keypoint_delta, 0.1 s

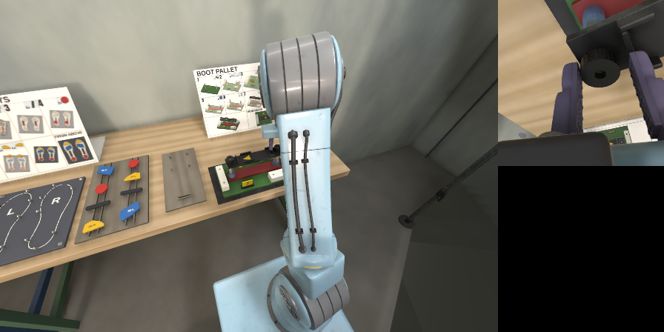R 121 465 543, 0 100 0, -99 0 -10, 35. Camera 1447, 0 73 69, 100 0 0

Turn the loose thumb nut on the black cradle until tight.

R500498507492500522507500477
